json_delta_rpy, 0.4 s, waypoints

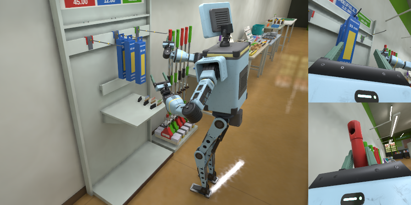R 651 -343 519, 26 -76 59, -95 -32 1, 34. L 392 297 376, 70 -39 60, -50 -87 1, 92. Base. Camera -436 1617 961, 48 -74 -46, -84 -55 0

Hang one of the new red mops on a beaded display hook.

{"right": {"position": {"x": -110.8, "y": 17.6, "z": 41.7}, "rotation": {"roll": -0.5, "pitch": -0.8, "yaw": 13.1}, "grip": 0.00}, "left": {"position": {"x": -0.6, "y": 0.2, "z": -0.4}}}
